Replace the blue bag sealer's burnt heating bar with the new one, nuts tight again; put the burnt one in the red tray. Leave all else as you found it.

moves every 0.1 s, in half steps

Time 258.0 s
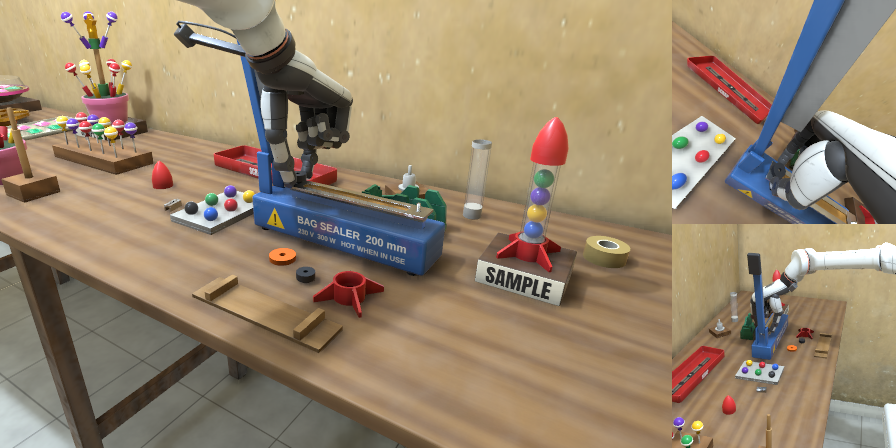C525 R486560426500600500555500583014t521540677i522587678m510564599r486559588l470558580e388484337

Rt492498500i507501500
Rt486503500i513497500
Rt483508500i515493500
Rt488510499i511491499
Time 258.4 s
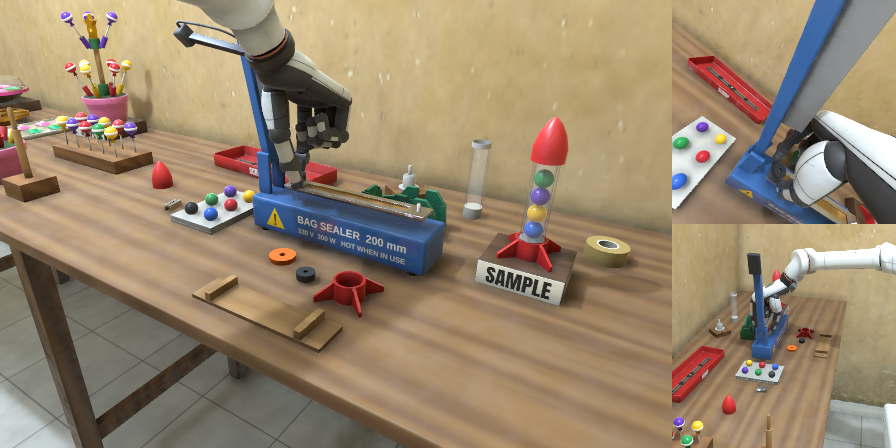C525 R486560426500600500555500583009t505543677i538584679m510564599r486559588l470558580e388484337

Rt498511499i503490498
Rt507513499i495487497
Rt512514498i492485495
Rt513509499i493488496
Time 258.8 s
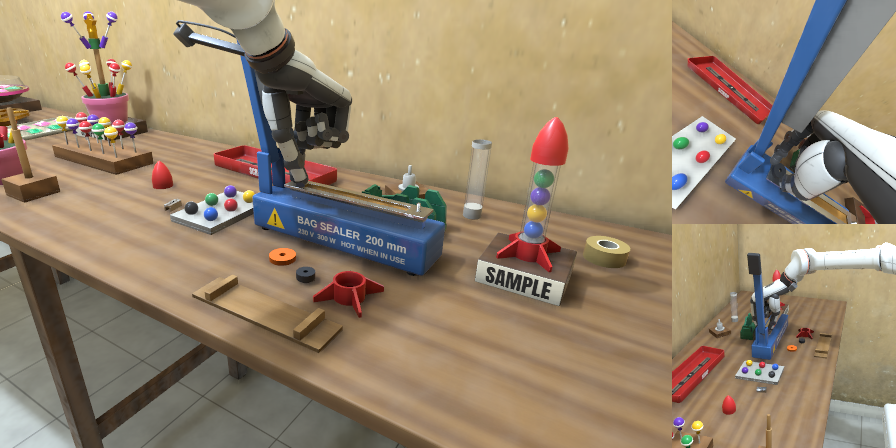C525 R486560426500600500555500583000t505551676i538577678m510564599r486559588l470558580e388484337

Rt513508499i494489496
Rt514509498i494489495
Rt513510498i493489495
Rt514511496i493488494
